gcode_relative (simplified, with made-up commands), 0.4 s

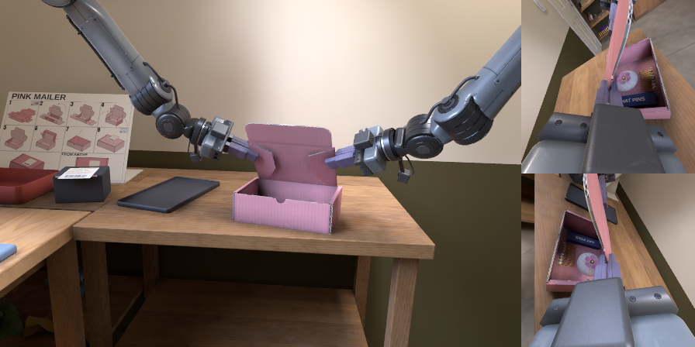R 267 -50 948, 35 86 -37, 77 -3 64, 5. L 277 141 948, 24 -90 -36, -76 5 -64, 5. Base. Camera -635 -127 1130, 94 26 -24, 27 -96 2

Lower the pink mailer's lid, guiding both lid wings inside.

T1 G91 G1 X-1.0 Y-29.7 Z2.6 A-0.4 B0.6 C0.1 S24.3
T2 G91 G1 X0.2 Y-0.3 Z0.2 A0.2 B-0.2 C0.1 S0.0
